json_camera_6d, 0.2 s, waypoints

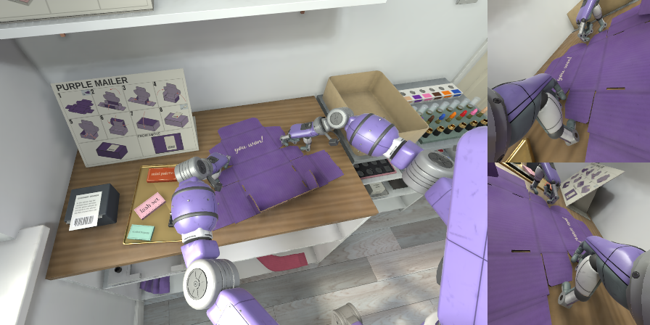R 198 -57 953, -9 55 83, -96 -28 8, 30, tips 16 16 107, 16 78 108, 6 44 74, -10 40 66. L -81 46 881, 4 50 86, -43 79 -44, 30, tips 16 -16 107, 16 -78 107, 6 -44 74, -10 -40 66. Base. Camera 1548, 0 -57 -82
{"right": {"position": [0.198, -0.057, 0.953], "rotation": [-0.275, 0.789, -0.550, -0.958, -0.275, 0.084], "gripper": 0.030, "thumb": [0.016, 0.016, 0.107], "index": [0.016, 0.078, 0.108], "middle": [0.006, 0.044, 0.074], "ring": [-0.010, 0.040, 0.066]}, "left": {"position": [-0.081, 0.046, 0.881], "rotation": [0.901, 0.356, -0.249, -0.433, 0.786, -0.441], "gripper": 0.030, "thumb": [0.016, -0.016, 0.107], "index": [0.016, -0.078, 0.107], "middle": [0.006, -0.044, 0.074], "ring": [-0.010, -0.040, 0.066]}, "base": [0.000, 0.000, 0.000]}

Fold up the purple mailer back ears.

{"right": {"position": [0.194, -0.056, 0.952], "rotation": [-0.275, 0.788, -0.551, -0.958, -0.276, 0.083], "gripper": 0.030, "thumb": [0.016, 0.016, 0.107], "index": [0.016, 0.078, 0.107], "middle": [0.006, 0.044, 0.074], "ring": [-0.010, 0.040, 0.066]}, "left": {"position": [-0.076, 0.044, 0.882], "rotation": [0.898, 0.359, -0.253, -0.437, 0.784, -0.441], "gripper": 0.029, "thumb": [0.016, -0.016, 0.107], "index": [0.015, -0.077, 0.108], "middle": [0.006, -0.044, 0.074], "ring": [-0.010, -0.040, 0.066]}, "base": [0.001, 0.000, 0.001]}
